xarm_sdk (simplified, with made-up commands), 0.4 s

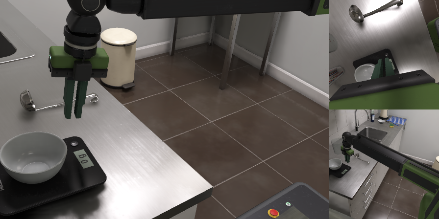R 301 892 109, 3 12 -99, -27 -96 -13, 10. Camera -366 1212 622, 63 -54 -56, -60 -79 10
arm.set_servo_cartesian([301.5, 891.9, 109.4, -172.7, 0.0, -15.7])
arm.set_gripper_position(79)

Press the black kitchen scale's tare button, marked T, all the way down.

arm.set_servo_cartesian([290.5, 831.6, 107.7, -176.1, 0.0, -15.7])
arm.set_gripper_position(555)
